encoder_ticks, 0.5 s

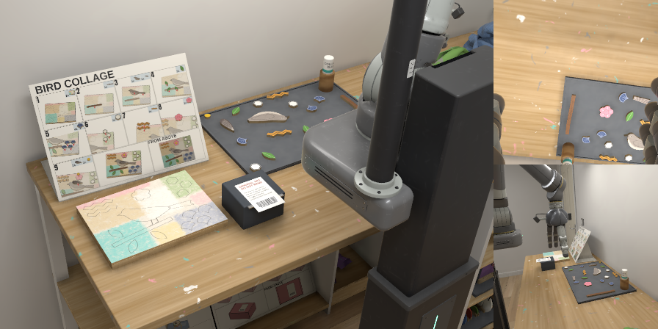R joints 80 19 29 114 -27 58 -150, 328 -388 304, 0 0 -100, 0 100 0, 152, tips 0 -92 176, 30 90 178, 0 90 178, -30 90 178. Torso joints 917. Base. Camera -720 960 1136, 64 -48 -60, -58 -81 3
2960,2264,2373,3350,1737,2703,337,152,0,-92,176,30,90,178,0,90,178,-30,90,178,917,0,0,2048

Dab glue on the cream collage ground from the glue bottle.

2961,2261,2373,3349,1738,2708,334,152,0,-92,176,30,90,178,0,90,178,-30,90,178,865,0,0,2048
